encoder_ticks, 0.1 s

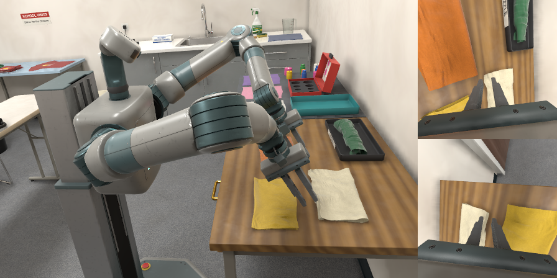R joints 119 28 -122 121 -109 63 7, 622 -123 890, 49 0 -87, -87 0 -49, 25. L joints 120 30 -124 120 72 -61 4, 633 141 891, 49 0 -87, 87 0 49, 25. Torso joints 575. Base. Camera 500 -989 1497, -16 89 -42, 99 13 -9
3402,2372,657,3428,812,2763,2132,25,3411,2393,639,3416,2866,1351,2097,25,575,0,0,2048

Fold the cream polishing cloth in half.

3408,2373,663,3411,860,2759,2096,25,3418,2393,644,3401,2910,1353,2064,25,574,0,0,2048
